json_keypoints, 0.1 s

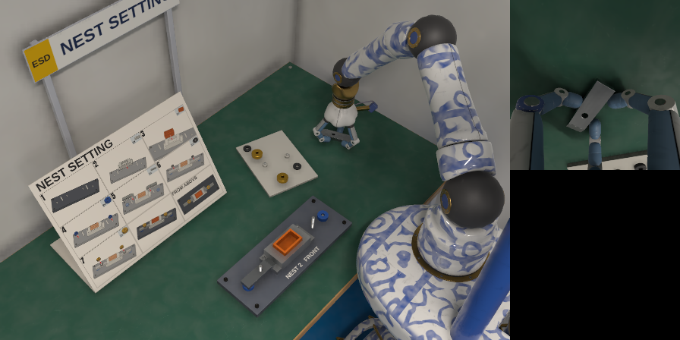R 524 -239 -1, 1 -1 -100, -39 92 -1, 39, tips 0 -28 133, 24 14 132, -24 14 132. Base. Camera -119 784 1214, 45 -48 -75, -73 -68 0
{"arm": {"points": [522.5, -237.7, 119.5, 535.7, -266.0, -0.1, 512.4, -211.4, -0.9], "thumb": [0.0, -28.2, 132.7], "index": [23.6, 14.0, 132.1], "middle": [-23.8, 13.6, 132.4]}, "base": [0.0, 0.0, 0.000]}

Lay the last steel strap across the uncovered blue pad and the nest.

{"arm": {"points": [522.6, -237.6, 118.4, 534.8, -263.5, -1.2, 513.8, -214.2, -2.0], "thumb": [0.0, -27.5, 132.6], "index": [19.6, 11.9, 132.1], "middle": [-19.7, 11.5, 132.4]}, "base": [0.1, -0.1, 0.000]}
